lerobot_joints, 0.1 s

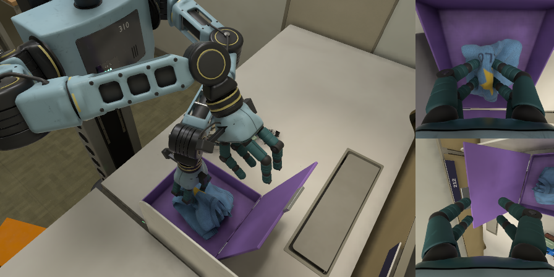R joints 114 24 -98 84 -99 77 61, 621 -81 1097, 58 -1 -82, -82 0 -58, 45, tips 19 -31 131, 19 31 131, -19 30 131, -19 -30 131. L joints 81 -4 -94 70 -97 83 164, 452 -92 840, 0 0 -100, 0 100 0, 16, tips 19 16 131, 19 -16 131, -19 -16 131, -19 16 130. Torso joints 655. Base. Camera 745 -386 1563, -40 50 -77, 78 62 0
{"right_j1.pos": 114.2, "right_j2.pos": 24.1, "right_j3.pos": -98.5, "right_j4.pos": 83.6, "right_j5.pos": -99.2, "right_j6.pos": 76.6, "right_j7.pos": 61.3, "right_grip.pos": 40, "right_thumb_x.pos": 18.5, "right_thumb_y.pos": -30.6, "right_thumb_z.pos": 131.3, "right_index_x.pos": 18.6, "right_index_y.pos": 30.6, "right_index_z.pos": 131.4, "right_middle_x.pos": -18.6, "right_middle_y.pos": 30.5, "right_middle_z.pos": 131.4, "right_ring_x.pos": -18.6, "right_ring_y.pos": -30.5, "right_ring_z.pos": 130.9, "left_j1.pos": 81.4, "left_j2.pos": -3.5, "left_j3.pos": -94.4, "left_j4.pos": 69.8, "left_j5.pos": -97.1, "left_j6.pos": 83.1, "left_j7.pos": 163.9, "left_grip.pos": 14, "left_thumb_x.pos": 19.1, "left_thumb_y.pos": 16.1, "left_thumb_z.pos": 130.8, "left_index_x.pos": 18.6, "left_index_y.pos": -16.1, "left_index_z.pos": 130.6, "left_middle_x.pos": -18.6, "left_middle_y.pos": -16.1, "left_middle_z.pos": 130.7, "left_ring_x.pos": -18.6, "left_ring_y.pos": 15.9, "left_ring_z.pos": 130.5, "t1.pos": 654.8, "forward.pos": 0.0, "left.pos": 0.0, "turn_left.pos": 0.0}

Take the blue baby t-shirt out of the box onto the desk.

{"right_j1.pos": 114.2, "right_j2.pos": 24.1, "right_j3.pos": -98.5, "right_j4.pos": 83.6, "right_j5.pos": -99.2, "right_j6.pos": 76.6, "right_j7.pos": 61.3, "right_grip.pos": 40, "right_thumb_x.pos": 18.5, "right_thumb_y.pos": -30.9, "right_thumb_z.pos": 131.3, "right_index_x.pos": 18.6, "right_index_y.pos": 30.9, "right_index_z.pos": 131.5, "right_middle_x.pos": -18.6, "right_middle_y.pos": 30.8, "right_middle_z.pos": 131.4, "right_ring_x.pos": -18.6, "right_ring_y.pos": -30.9, "right_ring_z.pos": 130.9, "left_j1.pos": 83.9, "left_j2.pos": 4.6, "left_j3.pos": -92.8, "left_j4.pos": 80.0, "left_j5.pos": -95.5, "left_j6.pos": 85.6, "left_j7.pos": 165.7, "left_grip.pos": 14, "left_thumb_x.pos": 19.1, "left_thumb_y.pos": 15.5, "left_thumb_z.pos": 130.4, "left_index_x.pos": 18.6, "left_index_y.pos": -16.1, "left_index_z.pos": 130.7, "left_middle_x.pos": -18.6, "left_middle_y.pos": -15.6, "left_middle_z.pos": 130.7, "left_ring_x.pos": -18.6, "left_ring_y.pos": 14.8, "left_ring_z.pos": 129.9, "t1.pos": 654.8, "forward.pos": -0.1, "left.pos": 0.0, "turn_left.pos": 0.0}
